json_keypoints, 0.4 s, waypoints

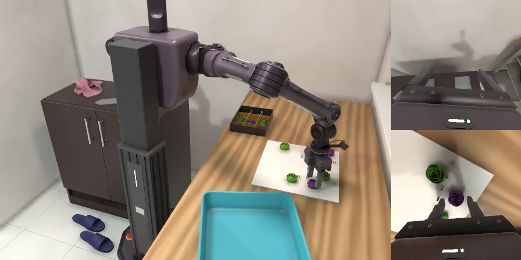R 118 -637 44, 0 0 -100, -77 -64 0, 54. L 571 344 234, 73 18 -66, 8 -98 -18, 110. Base. Camera -956 -776 809, 75 46 -48, 51 -86 -2
{"right": {"points": [118.0, -637.1, 163.9, 146.1, -613.3, 43.9, 89.2, -660.8, 44.0]}, "left": {"points": [482.8, 323.1, 312.6, 575.5, 280.7, 222.0, 565.5, 408.2, 245.2]}, "base": [0.0, 0.0, 0.000]}

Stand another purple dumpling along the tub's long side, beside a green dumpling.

{"right": {"points": [118.0, -636.5, 149.4, 144.3, -615.2, 29.3, 92.0, -658.9, 29.4]}, "left": {"points": [482.7, 323.0, 312.7, 575.5, 280.5, 222.1, 565.5, 408.0, 245.3]}}
